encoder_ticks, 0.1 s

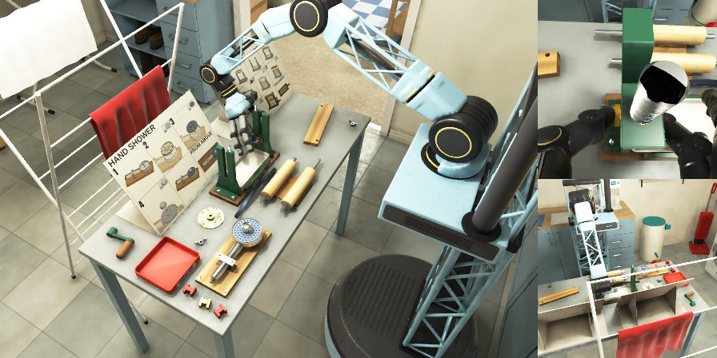R joints 8 64 8 71 -6 87 -86, 699 -39 107, -66 5 -75, 6 100 1, 24, tips 0 -26 175, 30 95 176, 0 21 178, -30 95 176. Torso joints 584. Camera 64 1009 1160, 34 -60 -73, -87 -49 0
2144,2773,2144,2860,1980,3037,1068,24,0,-26,175,30,95,176,0,21,178,-30,95,176,584

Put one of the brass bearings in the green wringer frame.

2144,2773,2143,2860,1978,3036,1067,22,0,-27,175,30,95,176,0,21,179,-30,95,176,584
